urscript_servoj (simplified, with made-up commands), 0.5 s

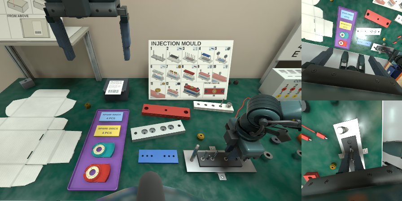R joints 98 66 -118 127 -101 72 -28, 342 -268 71, 0 -2 -100, -100 0 0, 15. L joints 133 31 -102 96 -53 97 -116, 401 111 393, 0 0 -100, 0 -100 0, 110. Torso joints 372. Base. Head 0 43. Camera 112 0 526, 73 0 -68, 0 -100 0
right: servoj([1.7091, 1.1547, -2.0630, 2.2196, -1.7595, 1.2618, -0.4889])
right: rq_move(220)
left: servoj([2.3163, 0.5335, -1.7801, 1.6740, -0.9209, 1.6940, -2.0276])
left: rq_move(0)
set_torso([0.372])
set_base([0.000, 0.000, 0.0000])
set_head([-0.0006, 0.7489])

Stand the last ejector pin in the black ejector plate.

right: servoj([1.7513, 1.1719, -2.0301, 2.2376, -1.7066, 1.3117, -0.5020])
right: rq_move(214)
